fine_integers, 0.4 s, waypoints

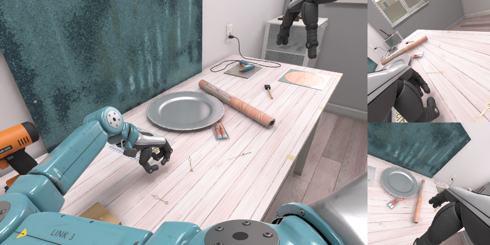R 543 -58 1102, 0 0 -100, 100 0 0, 96, tips 15 -12 123, 21 106 124, 4 106 125. L 558 284 782, -12 -12 -99, -60 80 -2, 4, tips 18 -33 106, 18 -60 107, 6 -44 74. Camera 57 296 1254, 83 -14 -54, -19 -98 -3
54349,-5801,110217,22208,22220,1,9600,1500,-1199,12308,2123,10561,12426,403,10630,12534,55799,28367,78183,9347,-28358,1080,422,1769,-3255,10589,1840,-5965,10713,624,-4388,7377

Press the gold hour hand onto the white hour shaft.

54361,-5813,110195,22209,22221,-7,9600,1500,-1198,12308,2123,10560,12426,403,10630,12534,55043,28381,78037,9741,-28240,1104,469,1773,-3308,10628,1829,-6098,10761,620,-4416,7415
